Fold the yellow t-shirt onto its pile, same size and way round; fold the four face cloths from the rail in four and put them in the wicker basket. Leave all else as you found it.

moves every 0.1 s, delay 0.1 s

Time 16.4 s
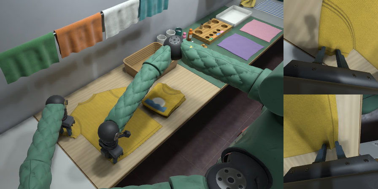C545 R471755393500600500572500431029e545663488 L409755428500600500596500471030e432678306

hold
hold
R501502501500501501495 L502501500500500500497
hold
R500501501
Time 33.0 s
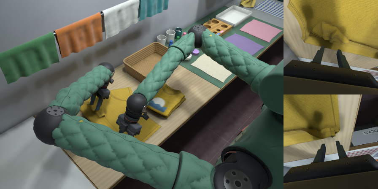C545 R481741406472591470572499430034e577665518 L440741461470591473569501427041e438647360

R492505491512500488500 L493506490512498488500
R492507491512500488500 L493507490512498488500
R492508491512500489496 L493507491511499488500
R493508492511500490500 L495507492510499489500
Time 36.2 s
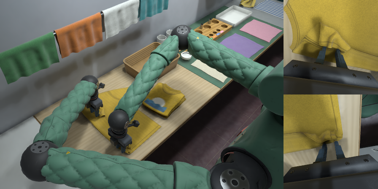C545 R480751405500600500572500430026e554655498 L441752460500600500572500430030e432662338

R509500507 L513499512
R508500507 L514499513
R509500507 L514499513
R509500507 L513499512e504505518
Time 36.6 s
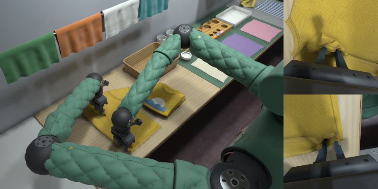C545 R483752408500600500572500430026e556655501 L447753466500600500572500430030e433663344

R509499507 L513499511e504504518
R509499507 L514498511e504505518
R509499507 L514499511
R509500506 L514499511
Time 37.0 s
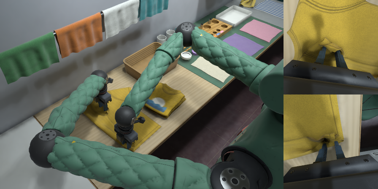C545 R487752411500600500572500430026e559654504 L451753471500600500572500430030e434663349

R509499506 L514499511
R509499507e505505504 L514498511e505503518
R509499508e508504507 L514498512e506503519
R509499508e508504507 L514498512500500500500e507503519
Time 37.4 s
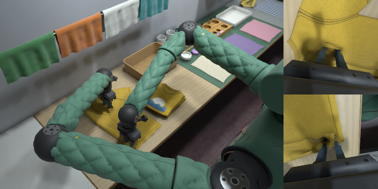C545 R490753414500600501572500430026e562654506 L457753475500600500572500430030e436663354

R510499508 L513499511
R511499509500498500500 L513498512500499500500
R512498510500496500500 L513497512500496500500
R512496510500493500500 L512496512500493500500
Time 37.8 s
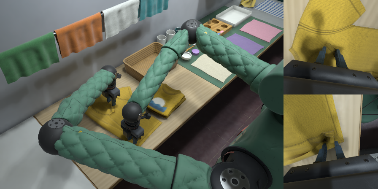C545 R494753418500600500573500432026e566654510 L462753480500600500572500431030e438663360

R513494510500491500500 L511493512500491500500
R512492510500491500500 L510491510500491500500
R512490510500491500500 L509489509500491500500
R511488509500492500500 L508489508500491500500
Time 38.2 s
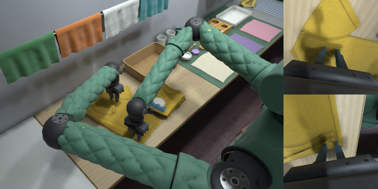C545 R498750422500600500581500441026e571652513 L466750485500600500580500441030e439663365

R511488509500492500500 L508488508500492500500
R511488508500492500500 L507488507500493500500
R510489507501493500500 L506488506500493500500e505498512
R508491505501495500500 L505491505500495500500
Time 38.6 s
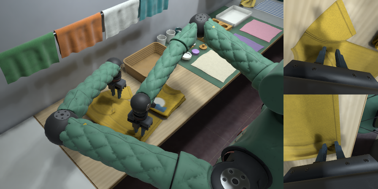C545 R502746426500600500587500451026e577649517 L468746488500600500587499450030e440661368

R506493504500497500500 L504493503500497500500
R504495502500498500500e504501503 L502496501500498500500
Re501501501
L501498500
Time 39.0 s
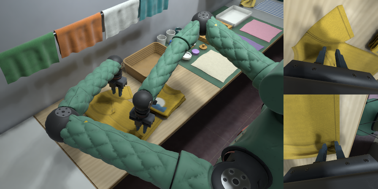C545 R504744427500600501589501455026e580647518 L469744490501600500589499454030e441659369

hold
hold
R501499500500498500500
R501499500500496500500
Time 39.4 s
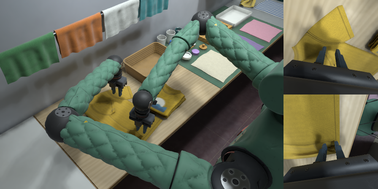C545 R504744427500600501589501455026e579646518 L469744490501600500589499454030e441659370

R501499500500492500500
R500499499500488500500
R500499499500485500500
R500499499500483500503
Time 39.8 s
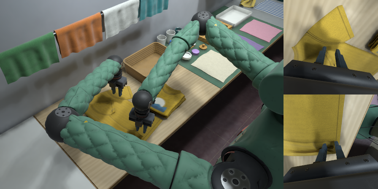C545 R504744427500600501594500467026e579647518 L469744490501600500589499454030e441659370

R501499499500482500500
R501499499500482500500e500503501
R501499499500482500500
R500499499500482500500
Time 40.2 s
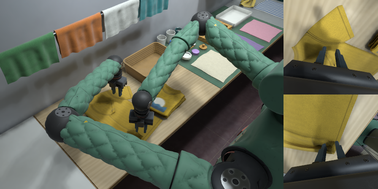C545 R504744427500600500600500492029e579647518 L469744490501600500589499454030e441659370

R500499499500482500500
R500499499500482500500
R501499499500482500500
R501499499500482500500e500504501
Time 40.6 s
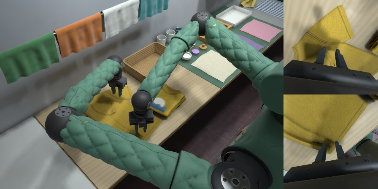C545 R503744427500600500598500518029e579647518 L469744490501600500589499454030e441659370

R500499500500482501500
R500499499500482501503
R501499499500482500500
R501499499500482500500e499504500
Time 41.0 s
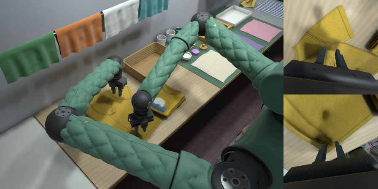C545 R503745426500600500590500543029e578647518 L469744490501600500589499454030e441659370

R500499499500482500500
R500499499500483500500
R500499499500484500500
R501499500500486500500
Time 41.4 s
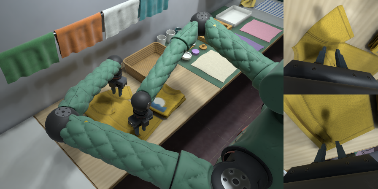C545 R503745426500600500576500565032e578647517 L469744490501600500589499454030e441659370

R501499500500490500500
R501499499500494500500
hold
hold
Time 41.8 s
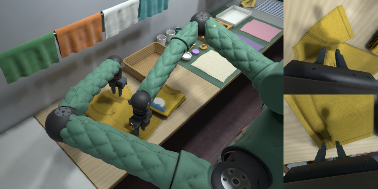C545 R503745426500600500567500574032e578648517 L469744490501600500589499454030e441659370

R501498500
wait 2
R501499501499499501500
R500500502498499502500
R498502505495499504500
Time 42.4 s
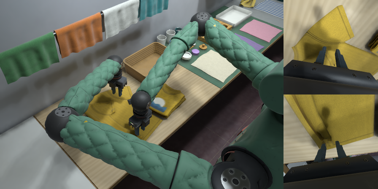C545 R502745426499600499567501575032e578648517 L469744490501600500589499454030e441659370

R497504506493499506497e517515512
R497505506492498507500e521518514
R498506504493498507500
R499508501494498506500
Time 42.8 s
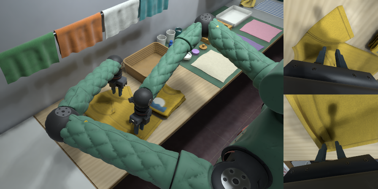C545 R501747428492599489565513575029e584652522 L469744490501600500589499454030e441659370

R500508500
R501510499
R501510499
R500507499
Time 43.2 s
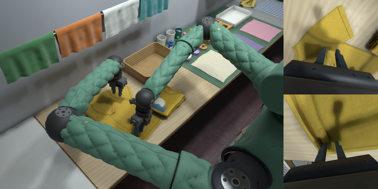C545 R500751429488598485563519575029e588657524 L469744490501600500589499454030e441659369

R501504499
R501501500
R501499500500500500495
R500498499
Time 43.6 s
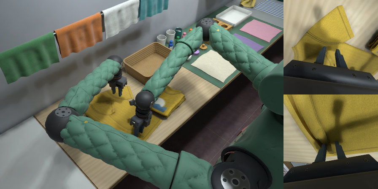C545 R500753429488598485563519575029e588659524 L469744490501600500589499454030e441659370

R500498497500500500490
R499499497500500500495
R499499497500500501495
R499498497
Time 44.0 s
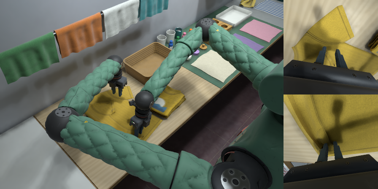C545 R500753428488598485563519575019e587659524 L469744490501600500589499454030e441659370

R499498497500500500487
R498498497
R498498496
R499498497
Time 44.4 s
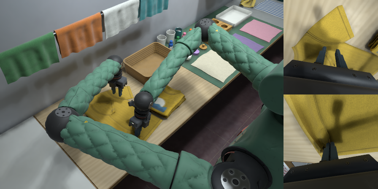C545 R499753427488598485563519575002e586659523 L469744490501600500589499454030e441659370

hold
hold
R501498500
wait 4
R500497499
R500494498
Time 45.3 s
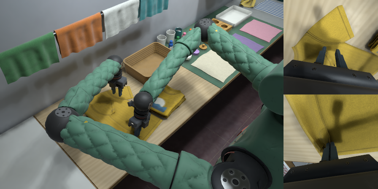C545 R498753426488598485563519575002e585659523 L469744490501600500589499454030e441659369

R499489497501500500500
R497485496501500499500
R495482494502500498500
R494481492e488489492
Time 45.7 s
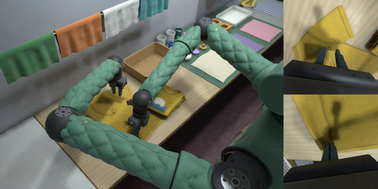C545 R497748425489598486563518575002e584657522 L469744490501600500589499454030e441659369

R492482489502500499500
R491483488503501498500
R489487487504500496500
R488490487505500496500
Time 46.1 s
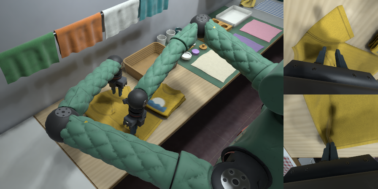C545 R493741421492599490564513576002e578651518 L469744490501600500589499454030e441659369

R488492485505500496500
R488493485505500496500
R488494485505500496500
R487495485505500496500 L502498500
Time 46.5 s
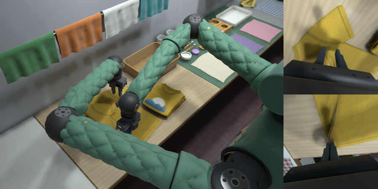C545 R488739415498600497564504576002e568647510 L469744489501600500589499454030e441659370

R487496485506500496500
R487498486506500496500
R488500486506500496500
R487502485505500496500e474500473
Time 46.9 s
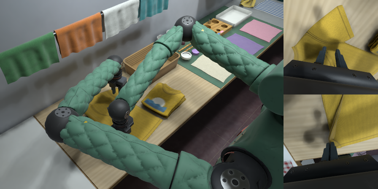C545 R482738409504600505564494576002e557644500 L469744489501600500589499454030e441659370

R487504486505500495500e476503475
R488506487506500496500
R489508487506500496500
R490509487505500496500
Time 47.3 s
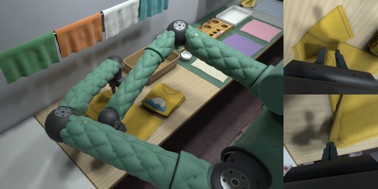C545 R476741403511599513564483575002e547643489 L469744489501600500589499454030e441659370

R491509489504500496500
R493509492504500497500
R495506494
R498503496502500499500
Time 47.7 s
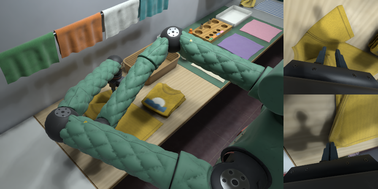C545 R472745399516597519563475574002e540646480 L469744490501600500589499454030e441659370

hold
R501499499
hold
hold
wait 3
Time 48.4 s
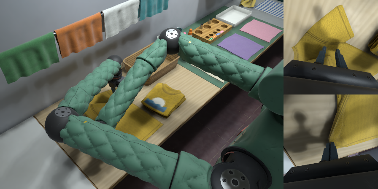C545 R471746398517597520562474574002e538646477 L469744490501600500589499454030e441659370

R502497501499500501500
R504496502497500502500
R506493504495500504500
R508491506493501506500
R509489508491501508500
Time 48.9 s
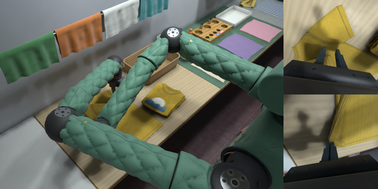C545 R472745399514598516563479575002e541646481 L469744490501600500589499454030e441659370

R510490509490501509500
R510491509490501509500
R511493509489501509500
R511494509489501509500
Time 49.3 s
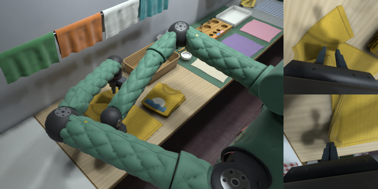C545 R476741403502600503566497575002e551647494 L469744490501600500589499454030e441659370

R510496509489502509500e530515531
R510498509489502509500
R511500509490501510500
R512502510490501510500
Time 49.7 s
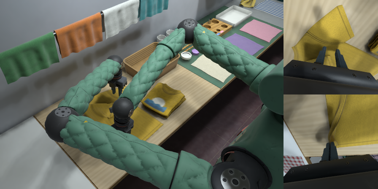C545 R480740406489599488566517573002e563651506 L469744490501600500589499454030e441659370

R511504510490502510500
R510506509489502510500
R510506509489501510500
R511507509489501510500
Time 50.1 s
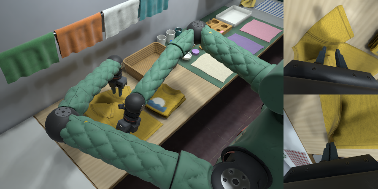C545 R484742411475593474564536568002e576660517 L469744490501600500589499454030e441659370

R511508510490501510500
R510509509490500510500
R509510508490500509500e533529514
R509511507491500508500
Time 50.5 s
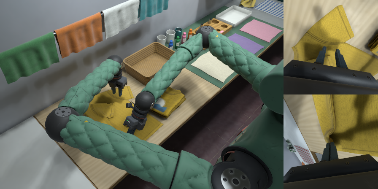C545 R487746415462584461558554561002e591672526 L469744490501600500589499454030e441659369

R507510506493500507500
R505506504495500505500
R504504501497500503500
R502501500
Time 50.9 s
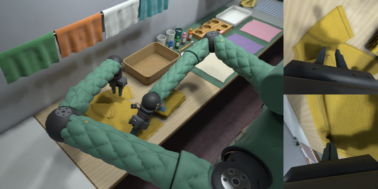C545 R490750417455575452553566554002e602681530 L469744490501600500589499454030e441659369

R501500499500500501500
hold
hold
hold
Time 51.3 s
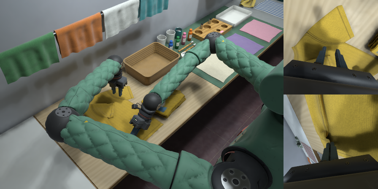C545 R490751418453574452552567553002e603682530 L469744490501600500589499454030e441659370

hold
R501499498
R500499497
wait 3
R501499499500500500513
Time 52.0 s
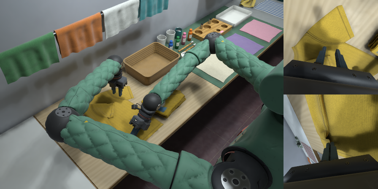C545 R490751417454574452552567553002e603683530 L469744490501600500589499454030e441659370

hold
hold
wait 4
R502497501 L502499500500498500500
R504494502501500499503 L504498502500496501500
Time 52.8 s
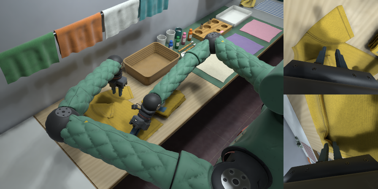C545 R490751417454574452552567553015e603683530 L469744490501600500589499454030e441659370

R507489504502500498500 L506498505500493501500
R510486506503500498500 L508498508501490500500
R513485510504500496500 L510498509501486500500
R516487513505500495500 L511498509500485501500e508501517
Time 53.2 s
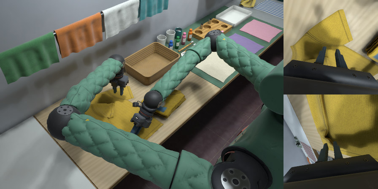C545 R493747419455576454553565555018e605679531 L471744492500600500593500463030e442659372

R519490514508500492500 L511498509500486502500
R522492516511500490503 L510498510500486502500
R524493517512499488500e498468500 L509499509501486502500e506506511
R526495518512499488500e499468499 L509499508501486501500e507505515
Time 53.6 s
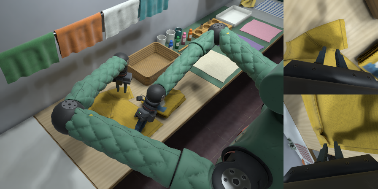C545 R500743425463585462559553561021e607668532 L475744496498600500599502483030e444658377

R527496518512499488500 L510500508500487501500
R528496519512499488503 L509499508500487502500
R529498520512499488500 L510500508500487502500
R528499521512499489500 L511500509500487502500
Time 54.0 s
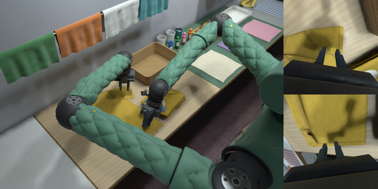C545 R511742434479595477565532569024e608656532 L479744500496600500600504503030e447658382

R528501522510499491500e509486502 L513501510500488502500
R527503522507500494500e514492503 L514502510500489502500
R526507522506499495500e517497505 L515504510500488502500
R522512518505499495500e512502504 L513508508500489502500
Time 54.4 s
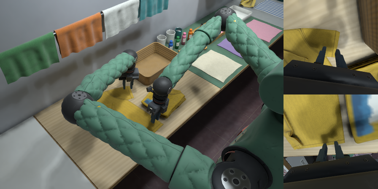C545 R522743443490599490567514573024e612649533 L484745504493600498598507520030e451658388

R513518510503499496500e503510502 L507513504500493501500
R504521503e495513500 L501515500
R500518499e494513500 L499512498
R499512498 L500507498
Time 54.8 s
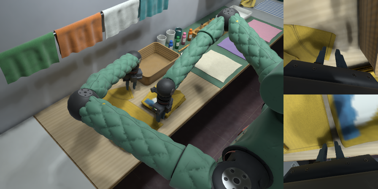C545 R528750449495600494567508574024e614650534 L487751507492600497595509531030e453661392

L501502499
R501500499
hold
hold
